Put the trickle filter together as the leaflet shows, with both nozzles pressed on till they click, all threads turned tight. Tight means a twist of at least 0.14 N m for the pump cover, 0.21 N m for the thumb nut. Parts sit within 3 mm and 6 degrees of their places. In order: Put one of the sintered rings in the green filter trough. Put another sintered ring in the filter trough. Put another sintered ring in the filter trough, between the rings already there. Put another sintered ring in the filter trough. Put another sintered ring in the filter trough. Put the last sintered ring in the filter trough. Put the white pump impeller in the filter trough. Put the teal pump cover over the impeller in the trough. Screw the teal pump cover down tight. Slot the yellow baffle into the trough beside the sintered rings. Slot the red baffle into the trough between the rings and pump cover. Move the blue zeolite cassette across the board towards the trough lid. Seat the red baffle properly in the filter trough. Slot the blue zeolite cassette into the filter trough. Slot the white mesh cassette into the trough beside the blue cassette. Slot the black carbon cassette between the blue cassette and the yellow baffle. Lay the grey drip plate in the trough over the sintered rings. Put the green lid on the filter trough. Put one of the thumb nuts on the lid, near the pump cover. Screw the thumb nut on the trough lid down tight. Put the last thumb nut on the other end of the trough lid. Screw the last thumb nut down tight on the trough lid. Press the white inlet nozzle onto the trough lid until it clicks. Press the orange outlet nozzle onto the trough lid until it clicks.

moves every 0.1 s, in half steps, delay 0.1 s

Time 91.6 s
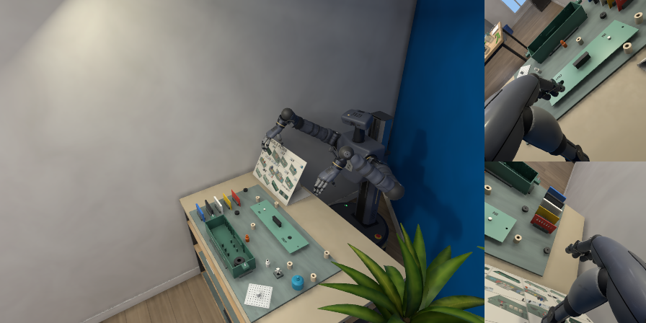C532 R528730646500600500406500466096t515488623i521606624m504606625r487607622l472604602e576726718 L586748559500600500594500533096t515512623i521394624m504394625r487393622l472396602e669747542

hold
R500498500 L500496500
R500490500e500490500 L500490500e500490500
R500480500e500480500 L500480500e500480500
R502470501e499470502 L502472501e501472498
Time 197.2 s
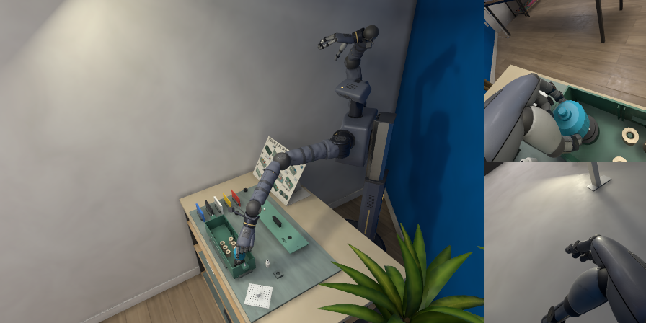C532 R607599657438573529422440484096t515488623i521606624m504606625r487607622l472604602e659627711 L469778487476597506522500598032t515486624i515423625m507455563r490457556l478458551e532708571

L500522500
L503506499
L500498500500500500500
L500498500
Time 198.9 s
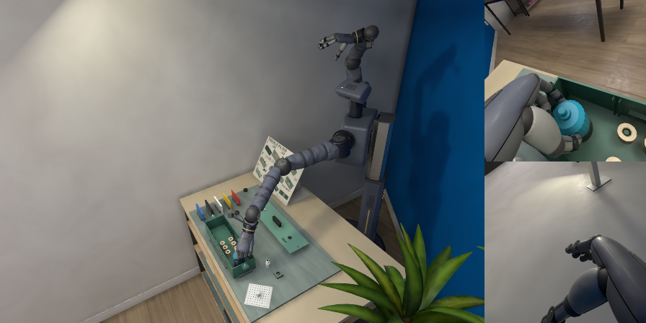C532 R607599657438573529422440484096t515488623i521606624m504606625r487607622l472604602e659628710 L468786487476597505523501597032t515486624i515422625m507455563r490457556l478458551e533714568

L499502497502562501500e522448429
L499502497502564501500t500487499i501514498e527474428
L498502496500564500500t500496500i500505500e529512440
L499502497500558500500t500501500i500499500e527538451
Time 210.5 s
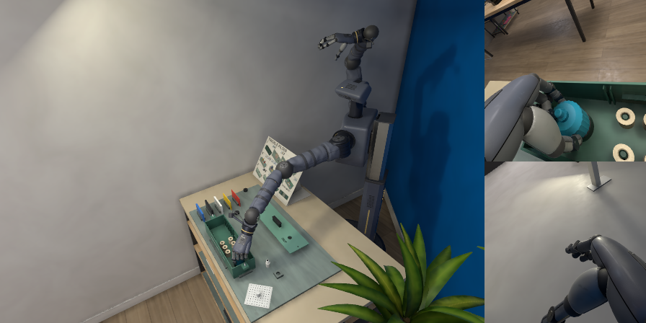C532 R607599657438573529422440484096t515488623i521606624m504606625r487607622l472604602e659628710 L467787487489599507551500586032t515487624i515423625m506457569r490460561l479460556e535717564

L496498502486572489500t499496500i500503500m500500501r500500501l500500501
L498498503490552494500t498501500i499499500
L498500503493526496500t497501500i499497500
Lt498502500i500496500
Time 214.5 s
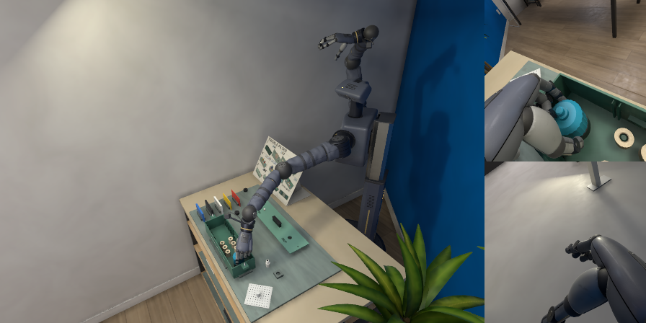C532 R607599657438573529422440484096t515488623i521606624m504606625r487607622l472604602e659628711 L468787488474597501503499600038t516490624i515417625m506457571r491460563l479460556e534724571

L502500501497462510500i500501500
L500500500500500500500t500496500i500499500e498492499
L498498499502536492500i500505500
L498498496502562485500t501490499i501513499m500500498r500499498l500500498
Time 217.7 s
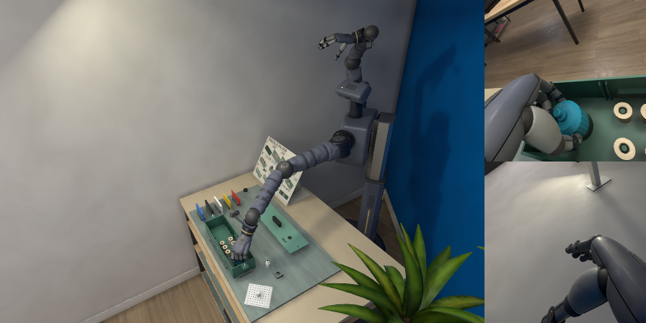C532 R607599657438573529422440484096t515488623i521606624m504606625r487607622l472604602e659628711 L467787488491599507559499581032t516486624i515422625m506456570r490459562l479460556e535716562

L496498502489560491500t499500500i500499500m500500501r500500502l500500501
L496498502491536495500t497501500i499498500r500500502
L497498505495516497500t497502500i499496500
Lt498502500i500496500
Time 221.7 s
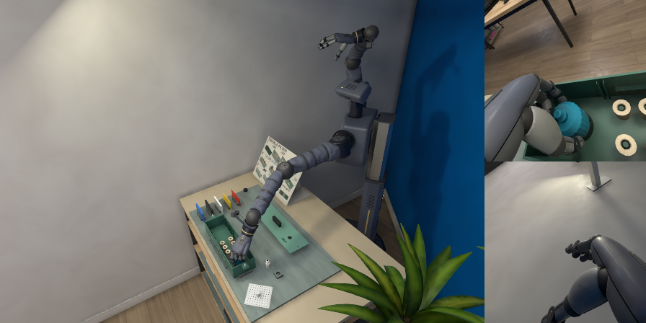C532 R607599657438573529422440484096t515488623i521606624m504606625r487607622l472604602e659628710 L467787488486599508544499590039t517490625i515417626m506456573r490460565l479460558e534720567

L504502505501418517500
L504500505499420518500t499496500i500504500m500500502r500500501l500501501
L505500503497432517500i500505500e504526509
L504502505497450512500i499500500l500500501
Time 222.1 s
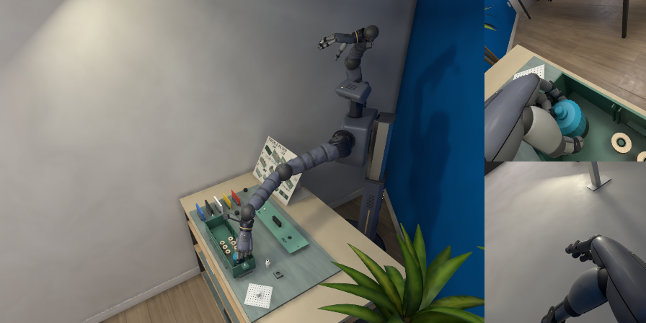C532 R607599657438573529422440484096t515488623i521606624m504606625r487607622l472604602e659628710 L467787488472596499494500600038t516490625i515418626m506457572r490460565l479461558e534727572

L502500504498472508500t499497500
Lt500496500i500499500
hold
Lt500496500
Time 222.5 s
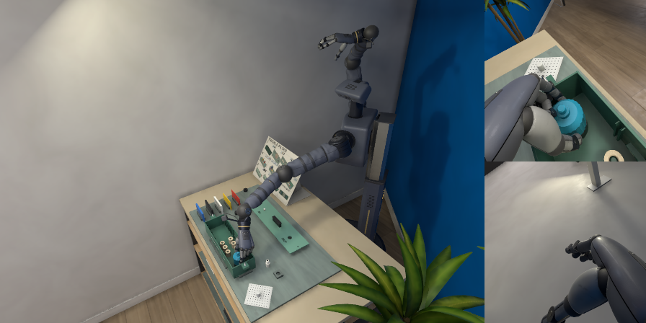C532 R607599657438573529422440484096t515488623i521606624m504606625r487607622l472604602e659628710 L468787488468594490471500596033t515485625i515417626m506456574r490460566l479461559e535729572

Lt500495499i500506500m500500499
Lt500489498i501513499m500500497r500500497l500500498
Lt501484497i502518498l501500497
L501498498t501484497i501517498m500500497
Lt501482496i501518497m500500497r500500497l501499497
Lm500500497
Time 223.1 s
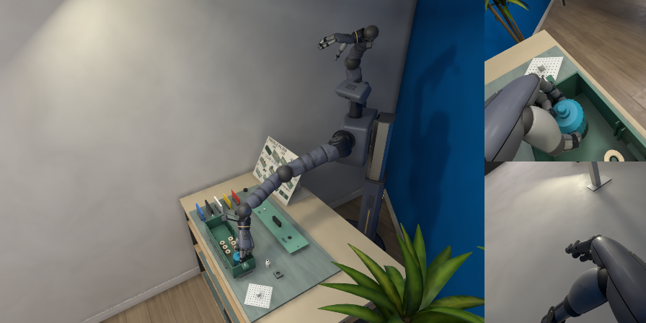C532 R607599657438573529422440484096t515488623i521606624m504606625r487607622l472604602e659628710 L468787488468594490471500596030t515483624i515420626m506456571r491460563l479461557e535729572

Lm500500497r500500497l500500498
Lm500500497r499500497l500500498
L501498498500516496500
L499496497503548488500t502481497m500500497r500499497l500499498
L498496496504572481500
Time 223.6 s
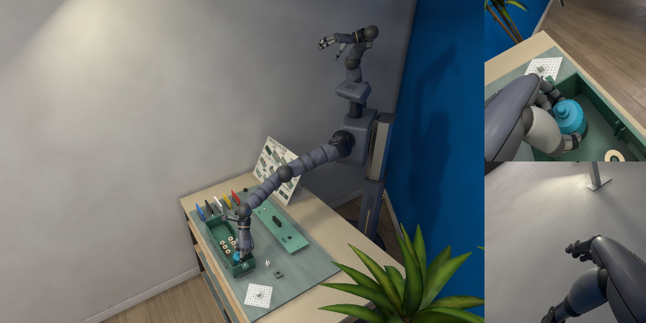C532 R607599657438573529422440484096t515488623i521606624m504606625r487607622l472604602e659628710 L468787488470595493479501598031t515484624i515420625m506456566r490460558l479460553e534728572

L498496496501580479500e496454484
L496496495495582481500t501481497i502516498m500499498r499499499l500499499
L497496498493584481500
L496496500491586480500
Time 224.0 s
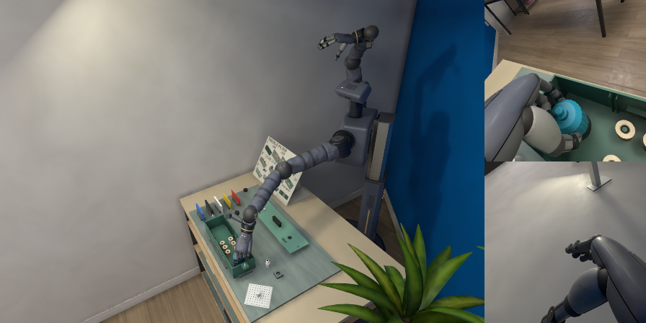C532 R607599657438573529422440484096t515488623i521606624m504606625r487607622l472604602e659628711 L468787488482598506529500596031t516484624i515421625m506456564r490459557l478459552e534721569

L495498501488590481500t500480497r500498499e520472444
L496498502484594483500
L496496502487572490500t498481497
L496498502493536496500
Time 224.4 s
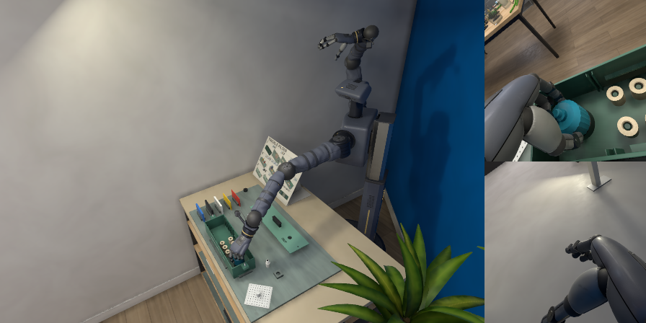C532 R607599657438573529422440484096t515488623i521606624m504606625r487607622l472604602e659628711 L468787488499600503581499559031t519484625i514421625m506455563r490457556l478458551e537716558

Lt494481496
hold
Li503514498
L499498502500504500500t496491499i501507499
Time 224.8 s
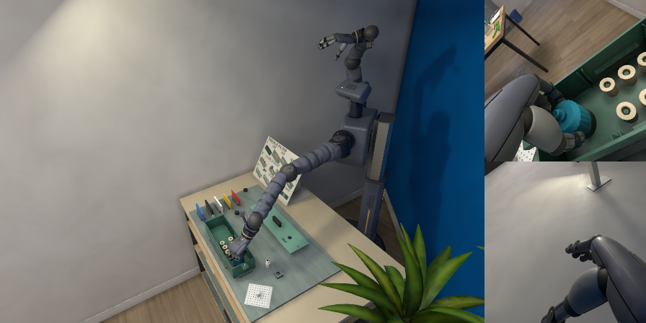C532 R607599657438573529422440484096t515488623i521606624m504606625r487607622l472604602e659628711 L468787488501600500589499546031t520485625i514422625m506455563r490457556l478458551e538716555

L499498502500506500500t500500501i500499500
Lt500502500i500498500
L499498502498500499500t500502500i500497500
L499500502500488500500t500503499i500496500
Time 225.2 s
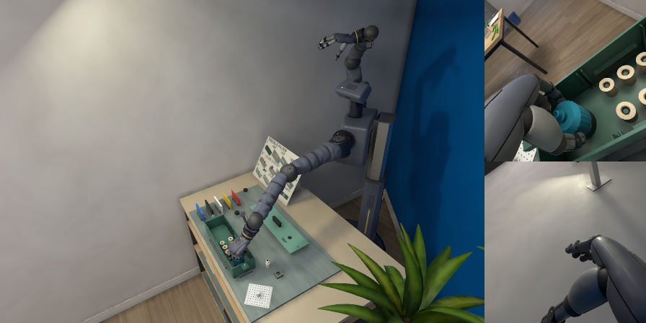C532 R607599657438573529422440484096t515488623i521606624m504606625r487607622l472604602e659628711 L467787488500600500590500544034t520487625i514420625m506455563r490457556l478458551e539716554

L500500500505474503500t500503500
L503500499509456505500
L503500499513438510500t499501500m500501502r500501502l500501501
L504500500512426514500t497500500i501500500m500501506r500502504l501502503
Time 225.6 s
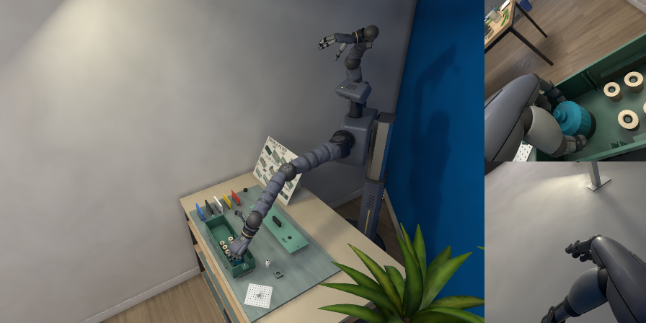C532 R607599657438573529422440484096t515488623i521606624m504606625r487607622l472604602e659628711 L467787488498600503580499560040t520491625i514417625m506455563r490457556l478458551e537716558

L505500499510422515500t495500499i501501500m500501510r500503509l500502506
L504500500508432514500t496496499i501505500m500500509r500502508l501502507e490518536
L502500501504450512500i500505500r500501506
L502498501503470507500t499495500i500505500
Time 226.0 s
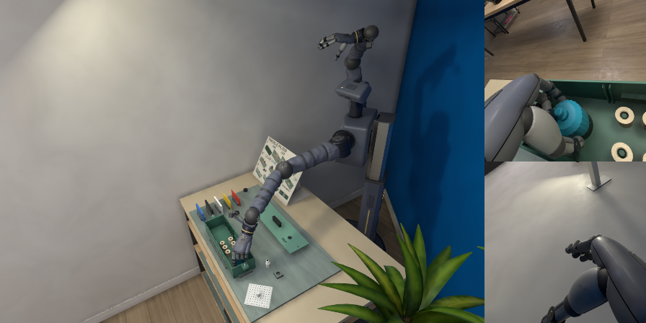C532 R607599657438573529422440484096t515488623i521606624m504606625r487607622l472604602e659628711 L468787488485599507539500592037t516490624i515418625m506457572r490460564l478461557e534720567

L502500501t500496500i500499500
L502500501500496500500t500496500
Li500505500
Lt501490499i501513499m500500497r500500498l500499498
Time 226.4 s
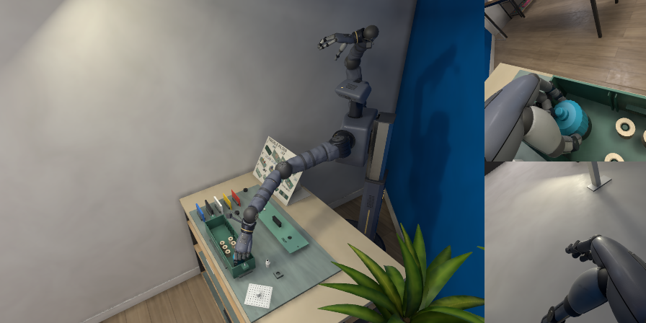C532 R607599657438573529422440484096t515488623i521606624m504606625r487607622l472604602e659628711 L468787488481598506526500597033t515486624i515418625m506456574r490460566l479462559e534721569

Lt501485498i502519497r500500497l501500497
L498500499499522495500t501484498m500500497r500500497l501500497
L497498501496556488500t501482497i502518497m500500497r500500497l501499497
L496498500496556488500t499482497m500500497r500500497l501499497
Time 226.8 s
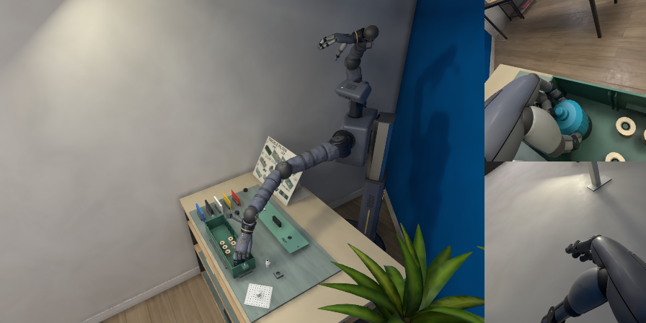C532 R607599657438573529422440484096t515488623i521606624m504606625r487607622l472604602e659628711 L468787488484599506536500593031t518485624i515421625m506456571r490460563l479461556e534720567

L497498501497530493500t496482497m500500497r500500497
L499498502498510499500t493482497m500500497r500500497l500500498
hold
Lt492483497m500500497r500499497l500499498
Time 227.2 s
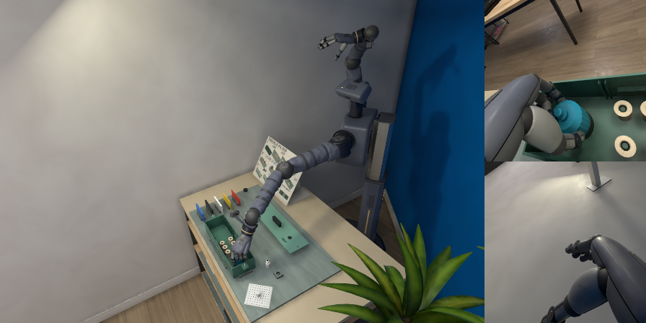C532 R607599657438573529422440484096t515488623i521606624m504606625r487607622l472604602e659628711 L468787488490599507554500584031t520484624i514421625m506456567r490460559l479460553e535718565

hold
L500498500498518496500t492483497m500500497l500499499
L497498501494544491500e508484467
L498498499494546491500i503518498m500499498r499499499l500499499
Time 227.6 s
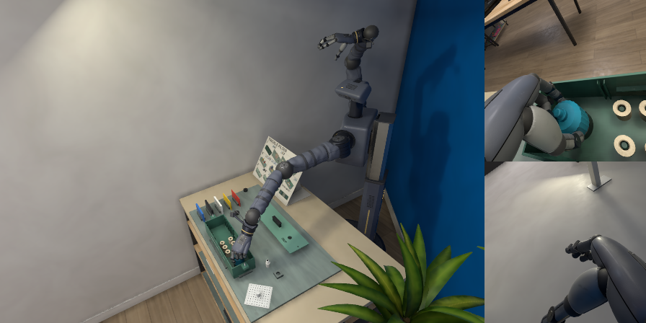C532 R607599657438573529422440484096t515488623i521606624m504606625r487607622l472604602e659628711 L467787488491599507557500582030t520484624i514421625m506456564r490459557l479459552e535718564

L501498498496526495500t490484497l500499499
Lt487484496i503518497r500499499
L504500498
Lt490485497i502516497r500499500
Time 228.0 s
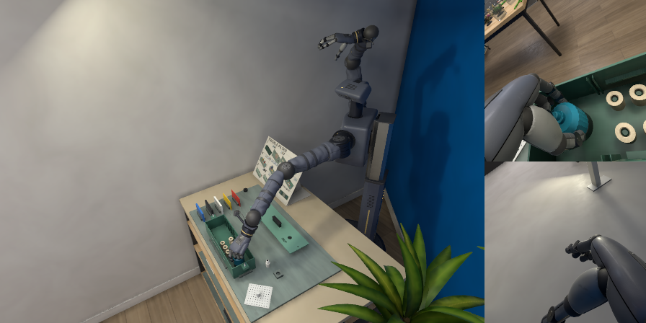C532 R607599657438573529422440484096t515488623i521606624m504606625r487607622l472604602e659628711 L467787488496600505572500569030t521484624i515423625m506455562r490458556l478458551e536716560

Lt494493499i501507499
Lt501500500i500499500r499500500
Lt500501500i500498500r500501500
Lt499503500i500497500
Lt498504500i500497500
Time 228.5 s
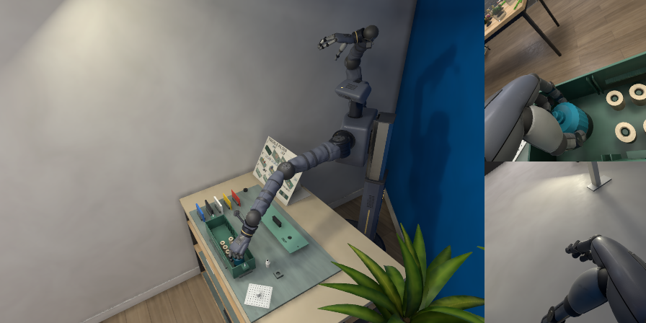C532 R607599657438573529422440484096t515488623i521606624m504606625r487607622l472604602e659628711 L467787488496600505573500569032t523485624i515421625m506455562r490458556l478458551e536716560

Lt497505500i500496500m500501503r500501502l500501502
Lt495504500m500501506r500501503l500501503
Lt495502500r500499505l501502506
L498498503t496500500m500501504r500500506l500501504
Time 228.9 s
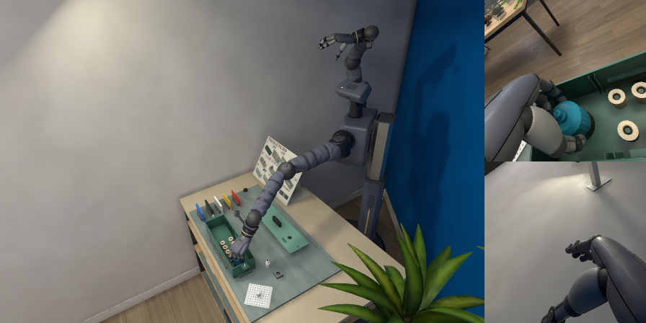C532 R607599657438573529422440484096t515488623i521606624m504606625r487607622l472604602e659628711 L468787488496600505573499569039t518490625i515417625m506456566r490460559l478459553e536716560

Lm500502506l500500502
Lm500502506r500501503l500500502
Lm500501507r500500502
L498498503m500499506r500500502
